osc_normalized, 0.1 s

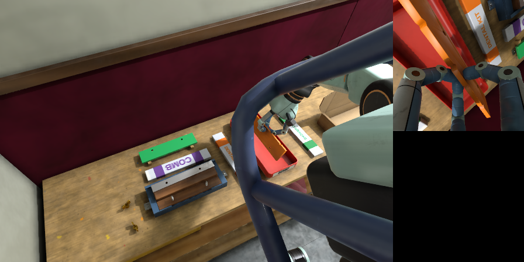R 461 -14 94, -3 45 -89, 81 53 24, 4, tips 0 -8 132, 14 8 133, -6 2 133. Base. Camera 2 374 783, 61 -18 -77, -31 -95 -3

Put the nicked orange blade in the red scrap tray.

[0.020, 0.058, -0.040, 0.001, 0.001, 0.005, 1.00, 0.000, 0.000, 0.000, 0.000, 0.000, 0.000, 0.000, 0.000, 0.000, 0.000, 0.000, 0.000]
